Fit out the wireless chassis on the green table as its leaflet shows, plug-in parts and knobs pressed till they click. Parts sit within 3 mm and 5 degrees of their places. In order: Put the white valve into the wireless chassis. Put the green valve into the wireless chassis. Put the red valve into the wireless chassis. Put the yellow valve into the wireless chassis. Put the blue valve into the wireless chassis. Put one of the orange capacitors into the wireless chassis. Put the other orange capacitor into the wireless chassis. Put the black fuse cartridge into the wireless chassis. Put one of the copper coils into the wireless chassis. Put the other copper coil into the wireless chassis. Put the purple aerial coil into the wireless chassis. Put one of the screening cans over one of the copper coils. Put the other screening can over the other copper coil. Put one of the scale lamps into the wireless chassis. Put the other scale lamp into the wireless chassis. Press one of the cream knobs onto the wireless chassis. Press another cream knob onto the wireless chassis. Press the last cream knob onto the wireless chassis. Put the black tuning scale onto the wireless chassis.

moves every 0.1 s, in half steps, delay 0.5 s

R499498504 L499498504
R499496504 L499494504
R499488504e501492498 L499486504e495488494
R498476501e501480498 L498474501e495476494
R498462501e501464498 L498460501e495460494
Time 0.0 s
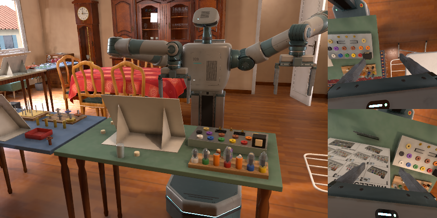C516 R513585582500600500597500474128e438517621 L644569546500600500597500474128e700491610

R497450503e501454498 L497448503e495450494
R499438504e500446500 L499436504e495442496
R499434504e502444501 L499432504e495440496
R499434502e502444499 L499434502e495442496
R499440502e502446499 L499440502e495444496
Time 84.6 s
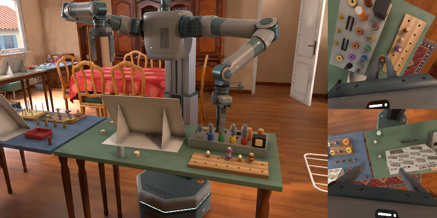C516 R417535622500600500582500442128e359468685 L565608544500600499517499401021e625499585

L515576565
L510592538
L505582520
L501558511
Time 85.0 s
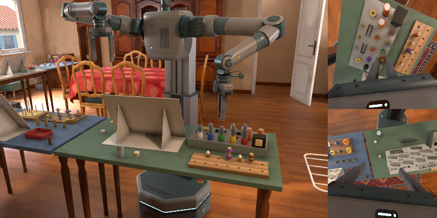C516 R417535622500600500582500442128e359468685 L571601564500600499515499401021e637496599

L500530506
hold
hold
hold
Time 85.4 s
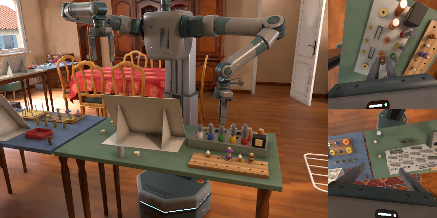C516 R417535622500600500582500442128e359468684 L573614575500600500513500401021e638497601

hold
hold
L499506502
L499512504
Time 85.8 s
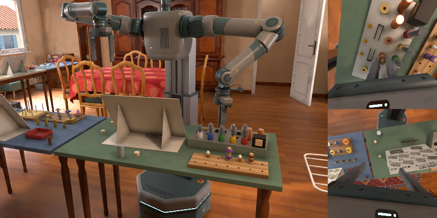C516 R417535622500600500582500442128e359468685 L574620575500600500513500401021e636498598

L499520504
L499522504
L499526502
L501526502
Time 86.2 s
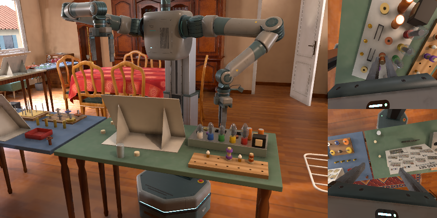C516 R417536622500600500582500442128e359468685 L574620575500600500513500401021e636498598

L499512502
L499500502
L501498502
hold
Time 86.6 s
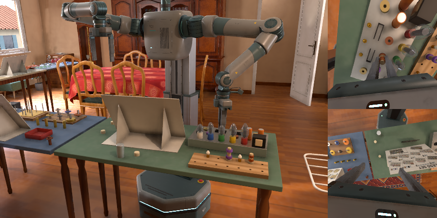C516 R417535622500600500582500442128e359468685 L573624575500600500513500401021e634499596

hold
hold
L499496502500500500515
L499496502500500500513
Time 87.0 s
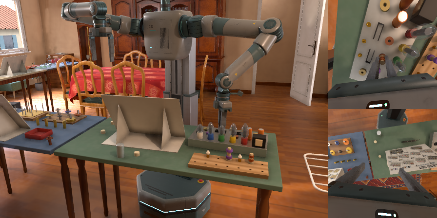C516 R417536622500600500582500442128e359468684 L573625575500600500513500401021e633500595

hold
L499496504
hold
L499492504
L499474502
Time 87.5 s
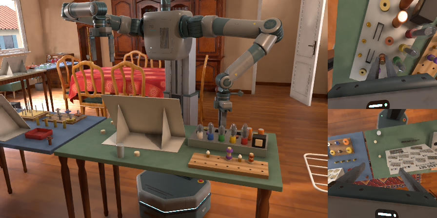C516 R417536622500600500582500442128e359468684 L573625575500600500513500401021e633500595

L499450502
L504418495
L506398485
L513396462500498500500
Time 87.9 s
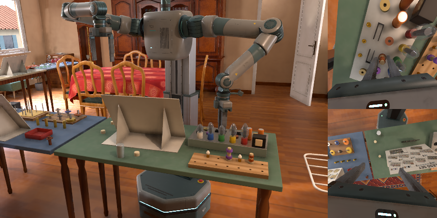C516 R417535622500600500582500442128e359468684 L574625575500600500513500401034e633500595

L520410437
L531436409501496498500
L536460392
L538482382
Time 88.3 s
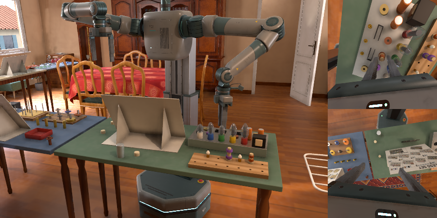C516 R417536622500600500582500442128e359468685 L574616575500600500513500401034e636498599

L539498380500498500500
L539512380498496499500
L538522382498496499500
L538532384498496499500
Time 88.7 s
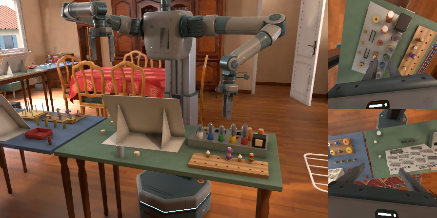C516 R417535622500600500582500442128e359468685 L578602563500600500515500401034e641494605

L537542386e442520433
L536554392496496499500e433522429
L533562399
L526566424
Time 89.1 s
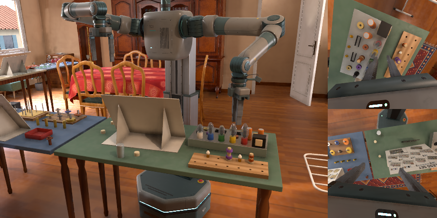C516 R417536622500600500582500442128e359468685 L584602542500600501516501401034e637496599

L518566453
L510552480
L506534495
hold
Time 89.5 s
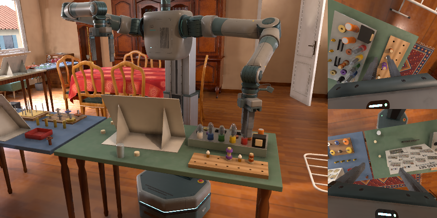C516 R417535622500600500582500442128e359467685 L590610523499600501518501402034e628499589

hold
hold
hold
L499514504
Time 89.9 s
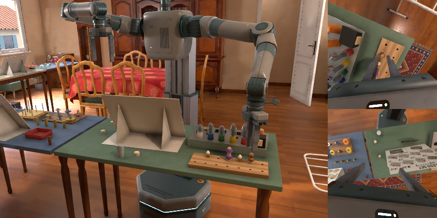C516 R417536622500600500582500442128e359467685 L593621514500600501519501402034e619504581

L499530504
L499548504
L499554502
L501550502
L501536502
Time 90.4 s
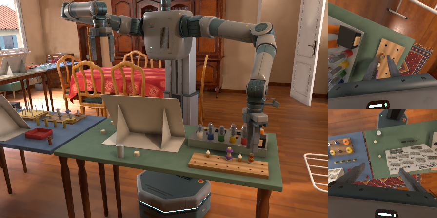C516 R417535622500600500582500442128e359467685 L593622514500600500519500402034e618505580

L499520502500500500500
hold
hold
hold
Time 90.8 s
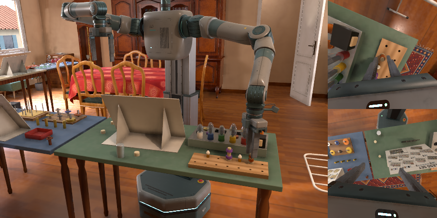C516 R417535622500600500582500442128e359467685 L593629514500600500519500402034e615508578

L499496504500500500466
hold
hold
hold
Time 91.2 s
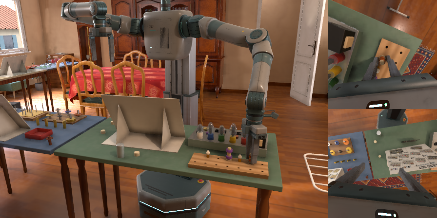C516 R417536622500600500582500442128e359467685 L593634514500600500519500402034e612511577

L501492502
L501472504
L500446506e517466507
L497414516500498500500e538452521
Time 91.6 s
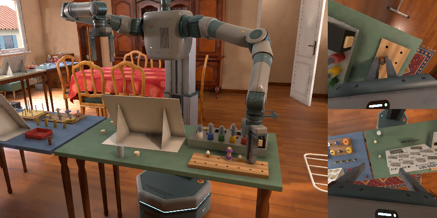C516 R417535622500600500582500442128e359467685 L593634514500600500519500402021e612511577

L497394532500496500500e556446537
L497386553500494500500e570450554
L495388567500494500500
L494396584502492501500
L493408596502490501500
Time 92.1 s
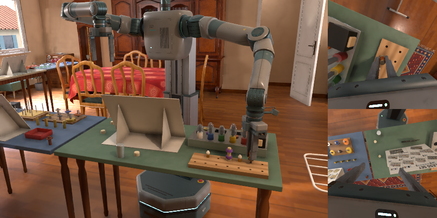C516 R417536622500600500582500442128e359467685 L593629515500600500519500402021e614509578

L492422608502488501500
L491436618502488501500
L491454624502486501500e554488580
L492474629502486501500e547492576
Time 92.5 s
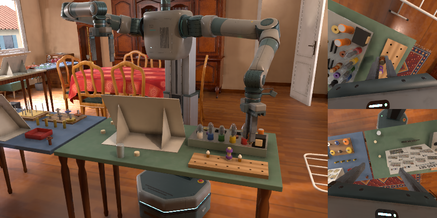C516 R417535622500600500582500442128e359467685 L593611523500600499522499403021e626500587

L490504626502486501500e536496562
L491534618502488501500e523496544
Re501502496 L492570598502490501500e508502515
L493592575
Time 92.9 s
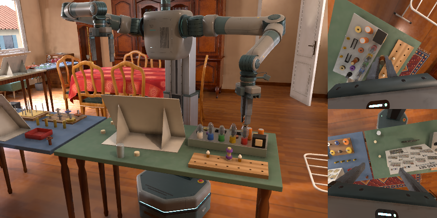C516 R417536622500600500582500442128e359467685 L592598541500600499529499404021e638495601

L495600546501496502500
L497592526
L499566512
L500538508
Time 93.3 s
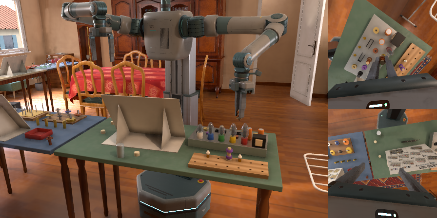C516 R417535622500600500582500442128e359468685 L590600561501600499536499407021e645493613

L501516504
hold
hold
hold
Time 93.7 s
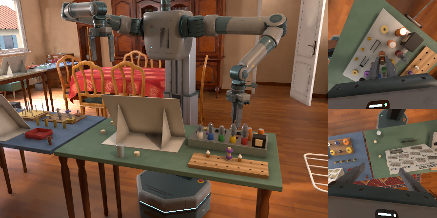C516 R417536622500600500582500442128e359468684 L590616568500600500538500408021e643495609

hold
L499506504
L499512504
L499520504
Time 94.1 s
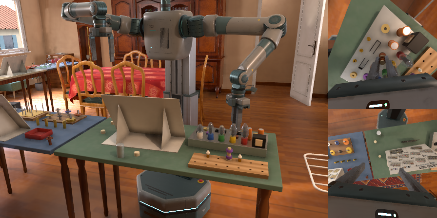C516 R417535622500600500582500442128e359468685 L590620569500600500539500408021e642495606

L499522502
L499526502
L501526502
L499514502
L499500504
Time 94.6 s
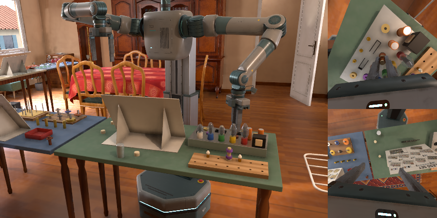C516 R417535622500600500582500442128e359468684 L590621569500600500539500408021e641496605

L499498504
hold
hold
hold
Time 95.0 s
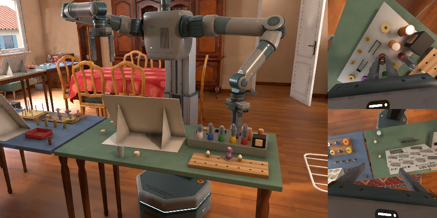C516 R417535622500600500582500442128e359468684 L590625569500600500538500408021e639497602

L499496504500500500519
hold
hold
L499496502
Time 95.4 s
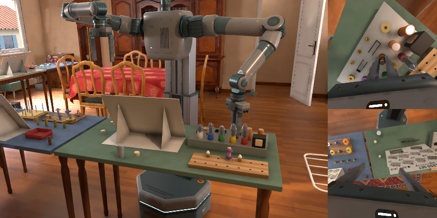C516 R417536622500600500582500442128e359468684 L590625569500600500538500408021e639497602

hold
L499492502
L499472502
L499444502
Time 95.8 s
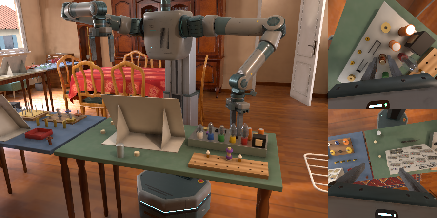C516 R417535622500600500582500442128e359468685 L590625569500600500538500408040e639497602

L499412502
L499392498e531484557
L492396483500498500500e522492540
L482414461e505502510
L470440431501498498500e481508465
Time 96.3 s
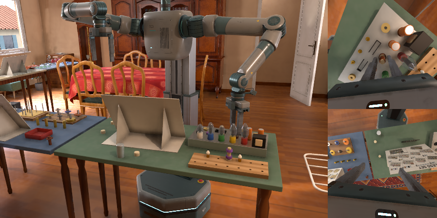C516 R417536622500600500582500442128e359468685 L590623569500600500538500408040e640496603

L459464403501496498500
L452484386
L451502382500496500500
L451516382500496500500
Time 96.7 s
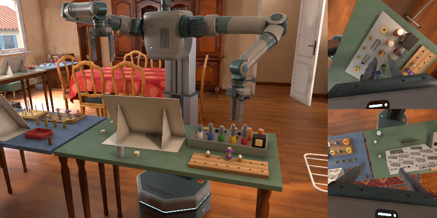C516 R417535622500600500582500442128e359468685 L589606567500600500539500408040e645493612

L452528384498496499500
L455542389498496499500
L459556398498496499500e407524411
L468564424
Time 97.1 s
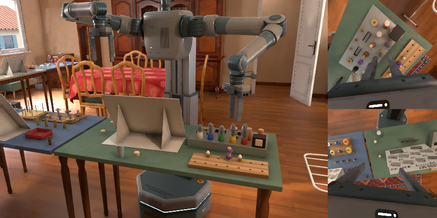C516 R417536621500600500582500442128e359468684 L582601551500600501541500409040e640495604

L480564453
L492550479
L500534494
hold
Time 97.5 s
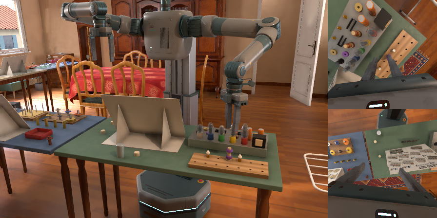C516 R417535622500600500582500442128e359468685 L574606531500600501543501410040e627498588

hold
hold
hold
L499518504
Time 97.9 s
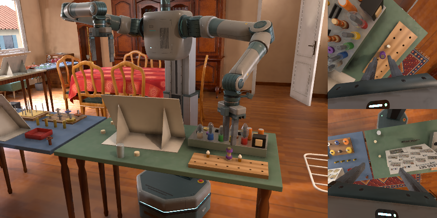C516 R417536621500600500582500442128e359468685 L571617522500600501544501410040e616502578

L499538504
L501560504
L501570502
L501566504
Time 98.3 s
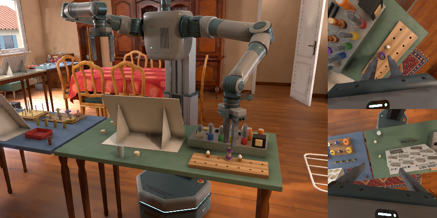C516 R417535622500600500582500442128e359468685 L571618522500600500544500410040e615503578

L499550502
L499528502
hold
hold
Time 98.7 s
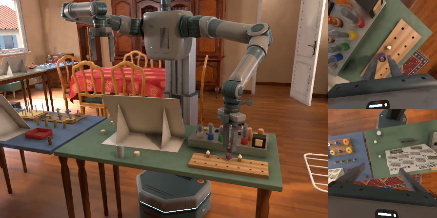C516 R417535622500600500582500442128e359468685 L571625522500600501544500410040e613505576

hold
hold
hold
L499496502500498500460
